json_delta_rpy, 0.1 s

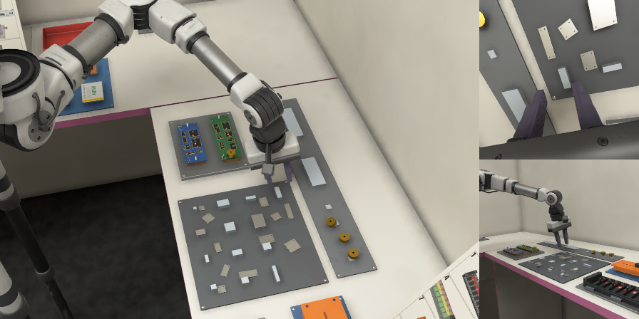R 738 -80 55, 19 -3 -98, -97 17 -19, 34. Base. Camera 389 -861 1018, 21 65 -73, 95 -31 0

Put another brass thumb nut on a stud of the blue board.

{"arm": {"position": {"x": 6.9, "y": -12.7, "z": 0.0}, "rotation": {"roll": -2.2, "pitch": -0.7, "yaw": 8.9}}}
